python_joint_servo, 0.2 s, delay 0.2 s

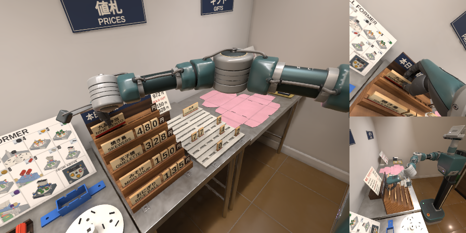R joints 94 -11 -93 56 42 -77 73, 689 201 219, 29 -12 -95, 96 1 29, 3, tips 15 37 124, 24 54 126, 6 55 125, -10 43 56, -22 42 51. Torso joints 687. Base. Camera 152 292 519, 68 -49 -54, -63 -77 -9
arm.servo_j([1.640, -0.197, -1.618, 0.986, 0.728, -1.340, 1.273])
arm.gripper.move(0.003)
arm.move_thumb(0.015, 0.037, 0.124)
arm.move_index(0.024, 0.054, 0.126)
arm.move_middle(0.006, 0.055, 0.125)
arm.move_ring(-0.010, 0.043, 0.056)
arm.move_little(-0.022, 0.042, 0.051)
torso.move(0.687)
base.move(0.000, 0.000, 0.000)

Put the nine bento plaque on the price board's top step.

arm.servo_j([1.628, -0.197, -1.623, 0.988, 0.718, -1.336, 1.282])
arm.gripper.move(0.000)
arm.move_thumb(0.018, 0.054, 0.118)
arm.move_index(0.022, 0.045, 0.122)
arm.move_middle(0.006, 0.047, 0.121)
arm.move_little(-0.021, 0.042, 0.051)
base.move(0.000, 0.000, -0.001)
